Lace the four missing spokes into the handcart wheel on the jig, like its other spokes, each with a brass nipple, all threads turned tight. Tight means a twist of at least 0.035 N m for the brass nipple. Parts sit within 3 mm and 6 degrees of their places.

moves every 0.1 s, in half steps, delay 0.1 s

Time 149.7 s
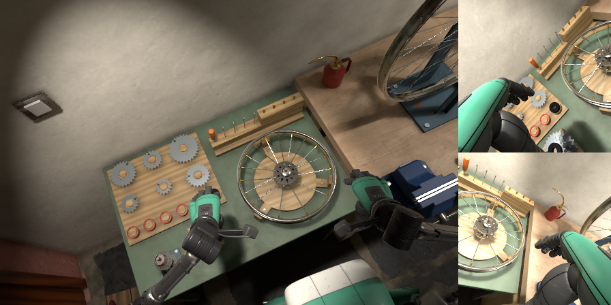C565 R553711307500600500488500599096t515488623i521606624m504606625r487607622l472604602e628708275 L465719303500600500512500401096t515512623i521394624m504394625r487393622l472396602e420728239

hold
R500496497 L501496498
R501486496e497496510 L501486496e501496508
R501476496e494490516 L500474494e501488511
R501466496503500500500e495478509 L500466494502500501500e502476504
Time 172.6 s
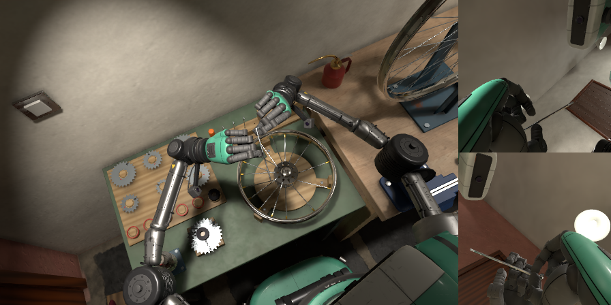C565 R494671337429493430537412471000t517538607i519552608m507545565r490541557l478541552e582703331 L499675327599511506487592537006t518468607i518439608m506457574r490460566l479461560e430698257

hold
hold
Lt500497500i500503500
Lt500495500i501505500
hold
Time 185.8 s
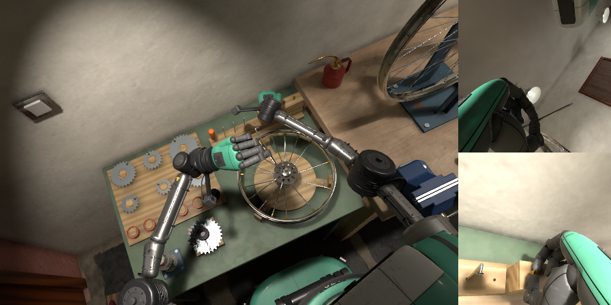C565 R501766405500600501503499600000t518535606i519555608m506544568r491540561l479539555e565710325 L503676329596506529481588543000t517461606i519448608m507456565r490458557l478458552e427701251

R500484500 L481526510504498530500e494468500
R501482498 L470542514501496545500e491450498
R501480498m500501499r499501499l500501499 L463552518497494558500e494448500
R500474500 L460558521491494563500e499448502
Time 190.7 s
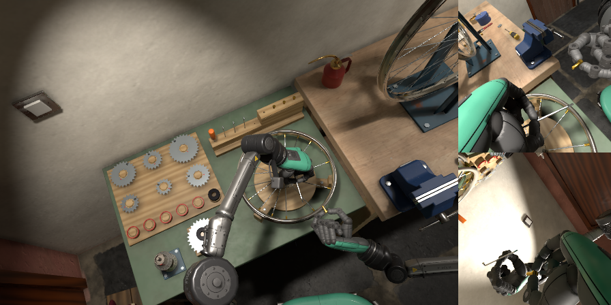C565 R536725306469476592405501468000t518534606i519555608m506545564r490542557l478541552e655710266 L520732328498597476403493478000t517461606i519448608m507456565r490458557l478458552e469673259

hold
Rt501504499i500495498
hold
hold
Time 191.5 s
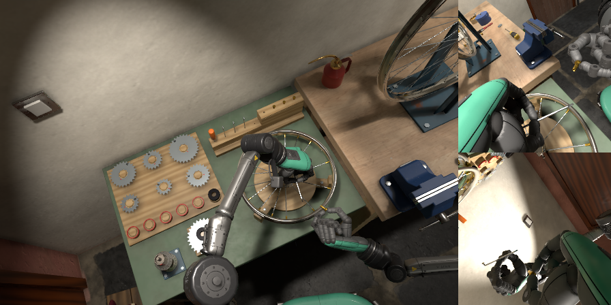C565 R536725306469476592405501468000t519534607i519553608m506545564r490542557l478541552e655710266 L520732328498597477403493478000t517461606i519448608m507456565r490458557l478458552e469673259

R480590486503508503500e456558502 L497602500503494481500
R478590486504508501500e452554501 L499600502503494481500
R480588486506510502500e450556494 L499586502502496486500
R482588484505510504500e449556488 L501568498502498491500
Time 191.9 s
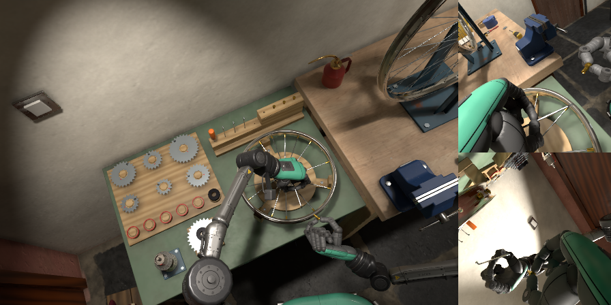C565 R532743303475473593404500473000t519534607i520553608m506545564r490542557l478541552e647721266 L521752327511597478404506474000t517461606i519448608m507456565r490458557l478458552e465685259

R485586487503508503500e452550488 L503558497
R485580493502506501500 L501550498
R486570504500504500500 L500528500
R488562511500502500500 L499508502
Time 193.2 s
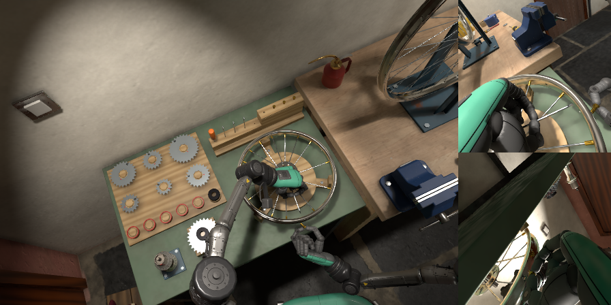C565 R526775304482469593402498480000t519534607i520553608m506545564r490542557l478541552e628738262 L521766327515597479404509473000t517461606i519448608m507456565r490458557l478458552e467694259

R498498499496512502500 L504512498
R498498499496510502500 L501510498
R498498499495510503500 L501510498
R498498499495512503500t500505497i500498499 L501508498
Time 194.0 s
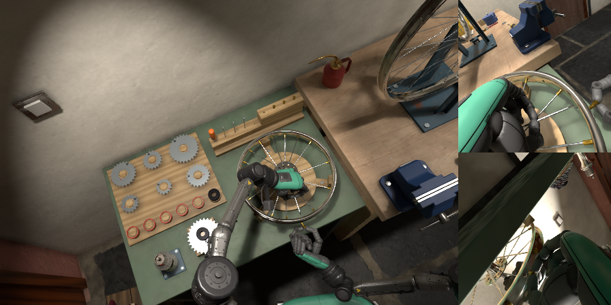C565 R527775304498476597400494496000t519535607i519553608m506545564r490542557l478541552e625742258 L522770327515597480404509473000t517461606i519448608m507456565r490458557l478458552e467696260

R498498499496510502500 L500506497515500505500
R500498500496512502500 L500504497515500505500
R500498500495512503500 L500504497513500503500
R500498500495510503500 L500504497513500503500
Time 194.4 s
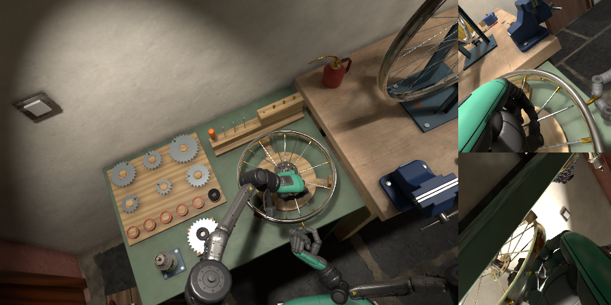C565 R527774304506479598400493505000t519535607i519554608m506545564r490542557l478541552e623744257 L522772327512599489404509474000t517461606i519448608m507456565r490458557l478458552e464694257

R497498500496510502500 L501502496509500502500
R498498499496510502500 L504500493
R500498500496512502500 L503500490
R500498500495512503500 L502500491
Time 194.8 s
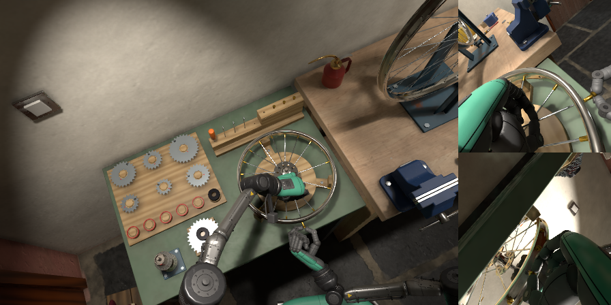C565 R527774304514483597401491513000t519535607i519554608m506545564r490542557l478541552e620745255 L522772326510599496404509475000t517461606i519448608m507456565r490458557l478458552e461693256

R500498500495510503500
R499498502496510502500
R499496502496510502500
R498498499496510502500
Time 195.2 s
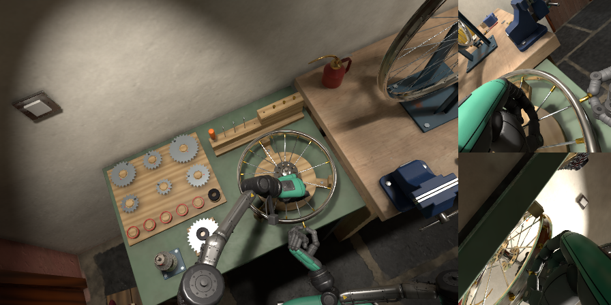C565 R527774305521486597403490520000t519535607i519554608m506545564r490542557l478541552e618747253 L522772325510599496404509475000t517461606i519448608m507456565r490458557l478458552e461693255

hold
R500498500499502502500
hold
hold
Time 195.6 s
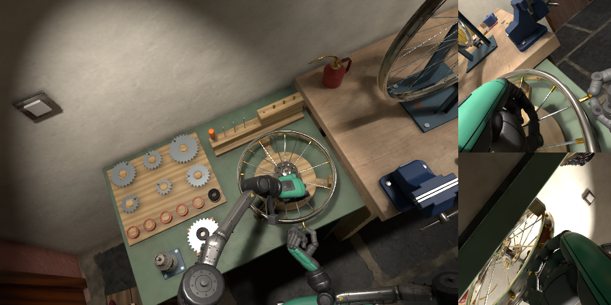C565 R527774305527489596404490526000t519535607i519554608m506545564r490542557l478541552e616748252 L522772325510599495404509475000t517461606i519448608m507456565r490458557l478458552e461693255

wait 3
R501498498
hold
R500498497
hold
Lt502497499
R500498500
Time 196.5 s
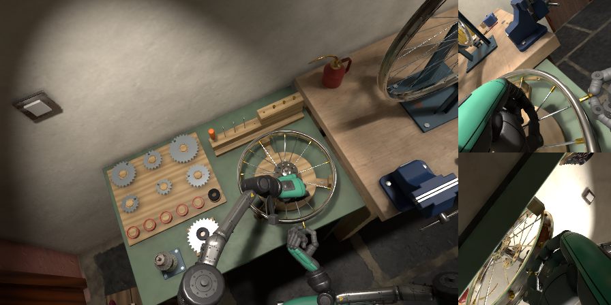C565 R527774305527489596404490526000t519535607i519554608m506545564r490542557l478541552e616748252 L522772325510599495404509475000t517461606i519448608m507456565r490458557l478458552e461693255

R500498503499500502500
R499496507496498502500 L501498498
R499496507494496500500
R499498507494496500500
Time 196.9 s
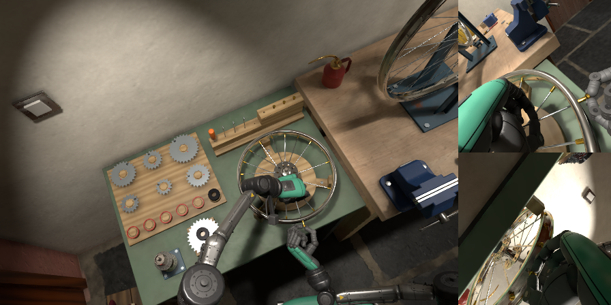C565 R527773306526491596404489525000t519535607i519554608m506545564r490542557l478541552e616748253 L522772325510599495404509475000t518461606i519448608m507456565r490458557l478458552e461693255

R499498507496498502500
R498498509
R498498509
R498496506500496500500
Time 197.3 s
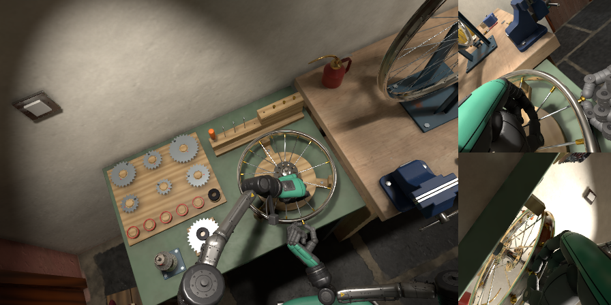C565 R526773307525494597404489524000t519535607i519553608m506545564r490542557l478541552e617747253 L522772325510599495404509475000t518461606i519448608m507456565r490458557l478458552e461692255

R500496506500488497500
R502498504501482496500 Lt501496498i501504498
R502498504502478494500
R502500504502476494500e530476523
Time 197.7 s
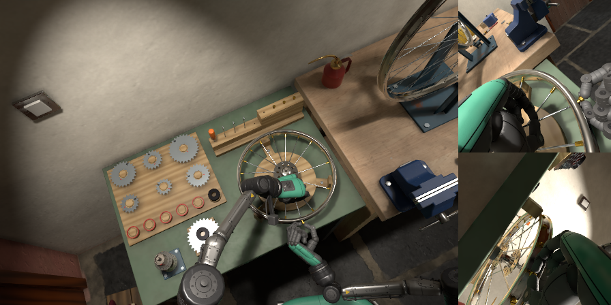C565 R526773308515493599401491515000t518534607i519553608m506545564r490542557l478541552e621745255 L522772325510599495404509475000t518461606i519448608m507456565r490458557l478458552e461693255

R503498505501476496500
R502498507501478496500
R499498507503478497500
R499498504503482497500
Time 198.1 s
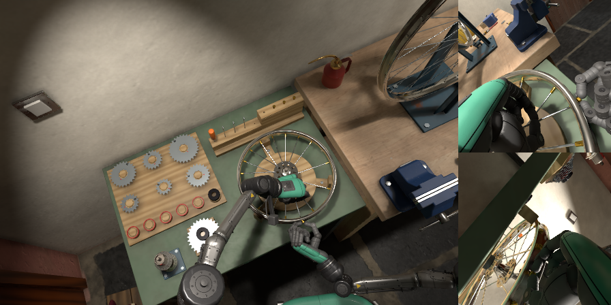C565 R526773309498492600400495498000t518534606i519554608m506545564r490542557l478541552e627741259 L522772325510599495404509475000t518461606i519448608m507456565r490458557l478458552e461693255

R499496504501490498500
R498496506
R499498504500498500500
hold
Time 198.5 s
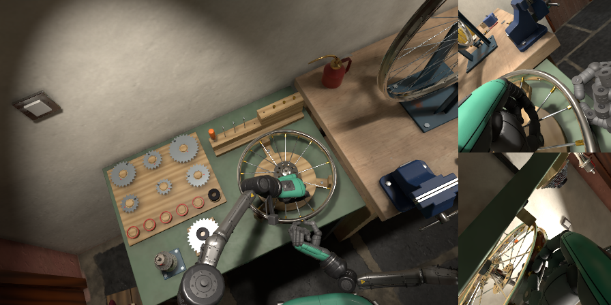C565 R525773309491491599400496491000t518535606i519554609m506545564r490542557l478541552e630738261 L522772325510599495404509475000t517461606i519448608m507456565r490458557l478458552e461692255

hold
Rt500502499i500498499
Rt500500501i500499500
Rt500499500i500501500
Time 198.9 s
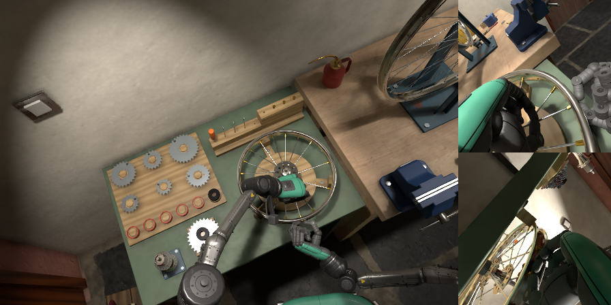C565 R525773309491491599401496490000t518535606i519554609m506545564r490542557l478541552e630738261 L522772325510599495404509475000t517461606i519448608m507456565r490458557l478458552e461692255

Rt500498500i500502500
Rt500497500i500503500
Rt500496501i500503500
Rt500497500i499506499m500499504r500500502l500499502
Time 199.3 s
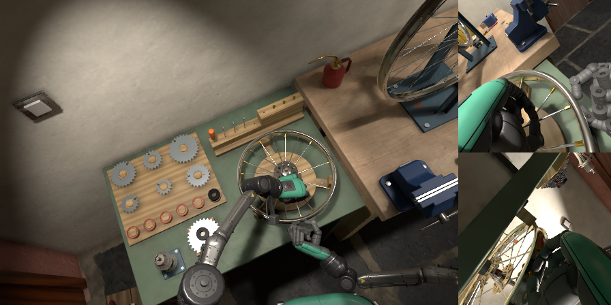C565 R525772310491491599401496490004t518532606i519557609m506545564r490542557l478541552e630738261 L522772325510599495404509475000t518461606i519448608m507456565r490458557l478458552e461692255

Rt499500500m500499507r500497504l501497503
Rt499502500m500499507r500498506l500499505
Rm500500505r500500504
Rr500500504l500500502
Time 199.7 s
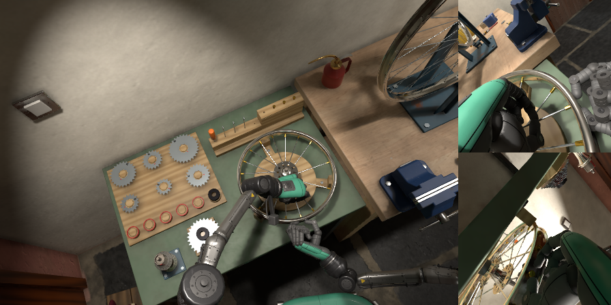C565 R525772310491491599401496490006t518531607i518562608m506543571r490540562l478539556e630738261 L522772325510599495404509475000t518461606i519448608m507456565r490458557l478458552e461692255

Rm500500502r500500502l501500502
R502500494r500500502
R505502485r500500502l500500502
R507504485503500500500
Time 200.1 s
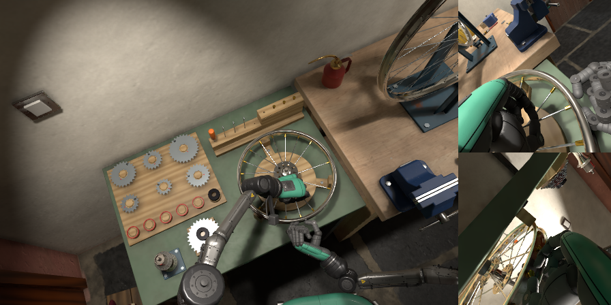C565 R525773309491491599401496490006t517532607i518562608m506543574r490540565l479539558e630738261 L522772325510599495404509475000t518461606i519448608m507456565r490458557l478458552e461692255

R514504493510498501500l500500501
R518504500516498500500
R517504502516498500500
R511502502513498500500
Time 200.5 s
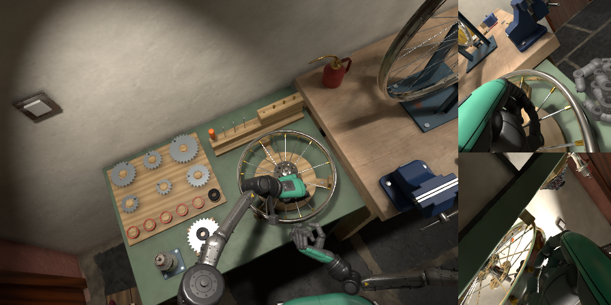C565 R528773307490483598401497489006t517532607i518562608m506543574r490540566l478539560e631738260 L522772325510599495404509475000t518461606i519448608m507456565r490458557l478458552e461692255

R505500504
R500498506
R500498506
R499498504
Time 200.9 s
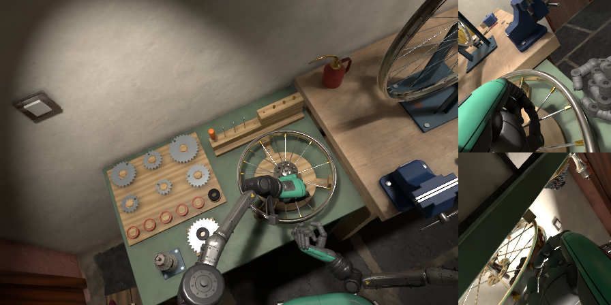C565 R529773308489479597401497488006t517532607i518562608m506543574r490540566l478539560e632738260 L522772325510599495404509475000t518461606i519448608m507456565r490458557l478458552e461692255

R498498506
hold
hold
hold
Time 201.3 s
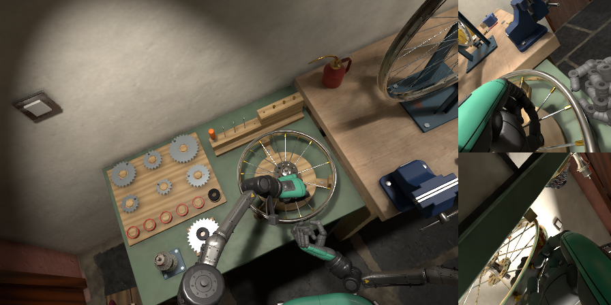C565 R529773309489479597401497488006t517532607i518562608m506543574r490540566l478539560e631738260 L522772325510599495404509475000t518461606i519448608m507456565r490458557l478458552e461692255

hold
R502502491
R506504481
R509506468
R512502465498498499500e514500496 L498500499502502501500
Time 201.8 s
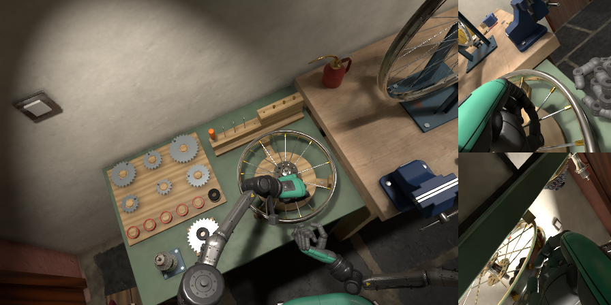C565 R530774306489479597401497488006t517532607i518562608m506543574r490540566l478539560e632739260 L522772325510599495404509475000t518461606i519448608m507456565r490458557l478458552e461692255

R517480475490490499500e538476509 L494500498502508501500
R523450491480482496500 L487498497500516500500
R536418507472472489500 L481498497500524500500
R548396518472464484500 L479498497500528500500
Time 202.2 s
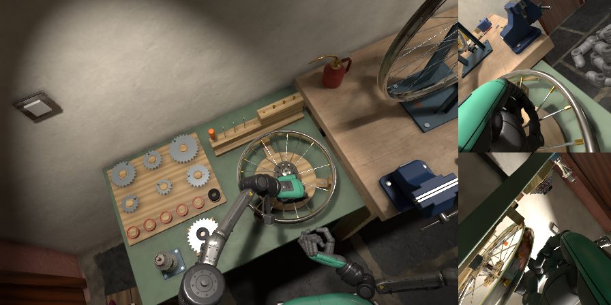C565 R534768302479490597402498479006t517532607i518562608m506543574r490540566l478539560e640734261 L520772324509599495402508483000t518461606i519448608m507456565r490458557l478458552e461693256

R556392533477464480500e604370502 L476500498500532500500
R558400550483468477500e584376491 L474500499500534500500
R555414568484476476500e561398484 L472500502500534500500
R555426584484482478500e536424486 L470500504500534500500
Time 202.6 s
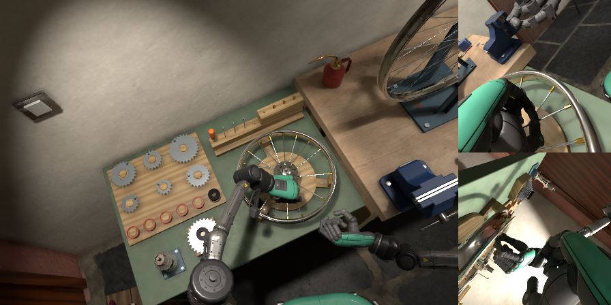C565 R545747310456511589411508455006t517532607i518562608m506543574r490540566l478539560e662708261 L515772324508599493401509507000t518461606i519448608m507456565r490458557l478458552e465696258

R547440599484488481500 L474500506500532500500
R541458609482496484500 L476500506499530502500
R528474614478502489500 L482500506499524502500
R517488618474506493500 L485500505500520500500
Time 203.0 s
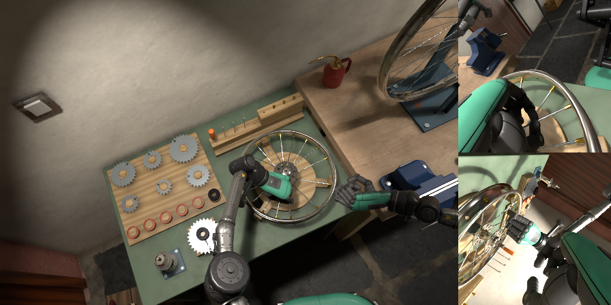C565 R554736332453528584415513448006t517532607i518562608m506543574r490540566l478539560e666697260 L509772325507599491405509530000t518461606i519448608m507456565r490458557l478458552e474699262

R502502618473510498500 L490500502
R489514611470512501500 Lt500497498i500503498
R482518585475512502500 Lt500499499i500501499
R481516555483510501500 Lt500501500i500499500
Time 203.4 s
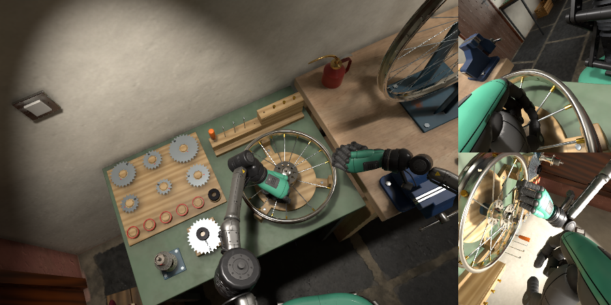C565 R554738356459546579412503452006t517532607i518562608m506543574r490540566l478539560e653698271 L508772325506599491407509536000t517461606i519448608m507456565r490458557l478458552e479701264

R489510525 Lt500502500
R498504506 L501496498t500503500i500498500
L501484498t500506500i499492500m500501504r500501502l500501502
R501500498500500500500 L500470500t500506501i499491500m500500506r500501504l501502505
